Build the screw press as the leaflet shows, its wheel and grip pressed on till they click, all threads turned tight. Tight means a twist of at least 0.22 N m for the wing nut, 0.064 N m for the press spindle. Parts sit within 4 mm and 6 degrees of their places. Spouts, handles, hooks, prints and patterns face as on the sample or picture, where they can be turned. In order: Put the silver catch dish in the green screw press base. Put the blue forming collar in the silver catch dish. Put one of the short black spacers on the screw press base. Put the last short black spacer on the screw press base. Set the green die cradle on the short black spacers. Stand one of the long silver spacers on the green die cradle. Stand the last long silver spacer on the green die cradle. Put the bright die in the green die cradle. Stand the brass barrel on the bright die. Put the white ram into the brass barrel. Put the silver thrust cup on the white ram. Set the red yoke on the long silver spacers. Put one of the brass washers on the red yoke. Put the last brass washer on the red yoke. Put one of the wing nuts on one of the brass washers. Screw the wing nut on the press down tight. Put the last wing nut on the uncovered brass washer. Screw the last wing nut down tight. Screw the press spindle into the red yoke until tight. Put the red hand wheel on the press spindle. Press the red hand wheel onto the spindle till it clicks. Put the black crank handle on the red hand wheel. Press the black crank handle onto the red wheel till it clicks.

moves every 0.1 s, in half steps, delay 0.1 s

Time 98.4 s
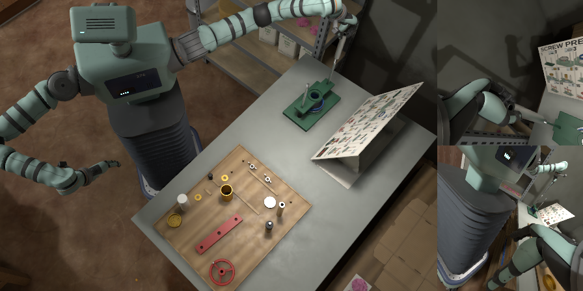C563 R373818383492596526586493551080t513490603i518589604m503590605e293762386 L599765489500600501405500468014t513474604i517448605m504447605e525762516

hold
hold
L496498500
L496504500
L496506502
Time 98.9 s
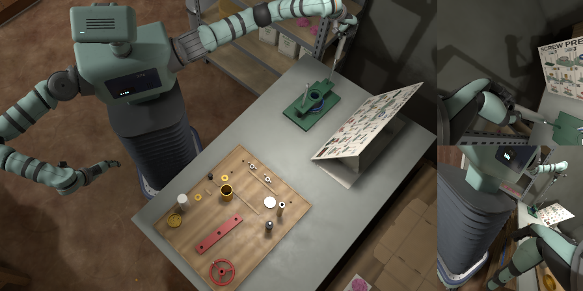C563 R373818383492596526586493551080t513490603i518589604m503590605e293762386 L598766488500600501405500468014t513474604i517448605m504447605e525762517

L496506502
L498508500
L498508502
hold
hold
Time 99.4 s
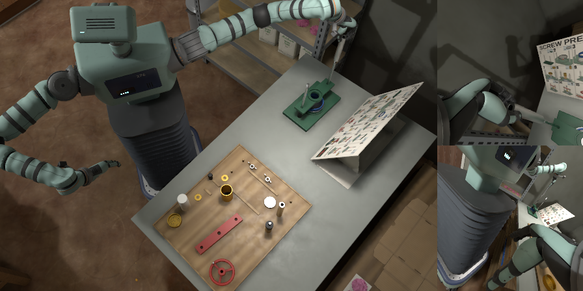C563 R373818383492596526586493551080t513490603i518589604m503590605e293762386 L598769488500600501405500468014t513474604i517448605m504447605e524764517

hold
L496506502
L496518502
L498530502
L498534500
